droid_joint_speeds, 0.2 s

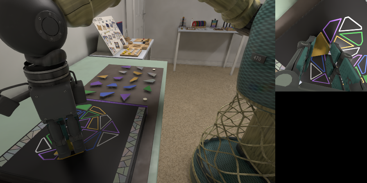R joints 114 -10 48 59 -43 -68 34, 855 231 858, 0 0 -100, 28 -96 0, 34. Torso joints 511. Camera 743 477 1110, -13 -86 -50, -99 15 0

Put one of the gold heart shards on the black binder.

[-0.03, 0.00, -0.03, 0.01, -0.01, 0.05, 0.00, 0.73, 0.000]
